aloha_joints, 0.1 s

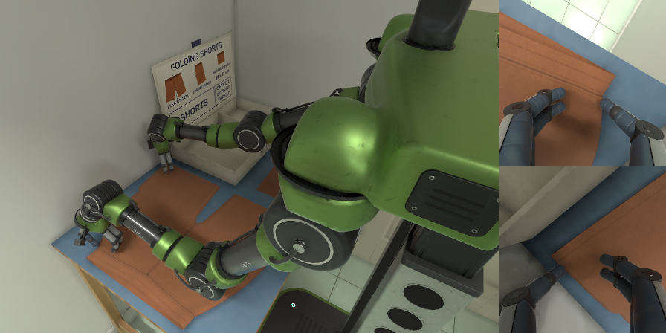R joints -12 54 32 -31 -58 -128, 793 -113 33, -1 0 -100, -87 50 0, 50, tips 0 -34 145, 12 33 147, -12 33 147. L joints 2 26 82 -13 -71 -160, 682 270 33, -1 0 -100, 93 38 -1, 50, tips 0 34 145, 12 -33 147, -12 -33 147. Torso joints 548. Base. Camera 29 505 822, 38 -66 -65, -85 -52 2
[0.042, 0.452, 1.434, -0.231, -1.231, -2.792, 0.40, 0.000, 0.034, 0.145, 0.012, -0.033, 0.147, -0.012, -0.033, 0.147, -0.217, 0.945, 0.555, -0.536, -1.018, -2.229, 0.39, 0.000, -0.034, 0.145, 0.012, 0.033, 0.147, -0.012, 0.033, 0.147, 0.548, 0.000, 0.000, 0.000]

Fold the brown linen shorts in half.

[0.043, 0.448, 1.417, -0.233, -1.209, -2.788, 0.40, 0.000, 0.035, 0.145, 0.012, -0.033, 0.147, -0.012, -0.033, 0.147, -0.216, 0.959, 0.503, -0.548, -0.985, -2.206, 0.40, 0.000, -0.034, 0.145, 0.012, 0.033, 0.147, -0.012, 0.033, 0.147, 0.548, 0.000, 0.000, 0.000]
